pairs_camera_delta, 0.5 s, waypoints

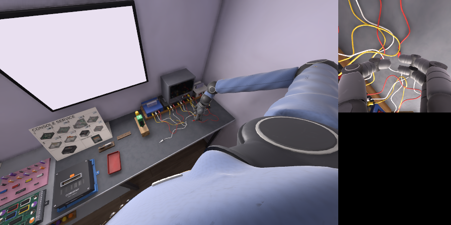R 251 30 1057, -10 51 85, 2 86 -51, 16, tips 0 -20 159, 15 18 160, -15 19 161. Base. Head -29 52. Camera 926, 0 -62 -79

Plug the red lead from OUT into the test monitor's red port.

position x=+1 y=+37 z=+33 rotation rx=+0.9 ry=-4.7 rz=-6.2 grip=+1 thumb thumb_x=+0 thumb_y=+0 thumb_z=+0 index index_x=+0 index_y=+0 index_z=+0 middle middle_x=+0 middle_y=+1 middle_z=+0 | base forward=+0 left=+0 turn_left=+0.0 | head pan=-0.1 tilt=-0.1
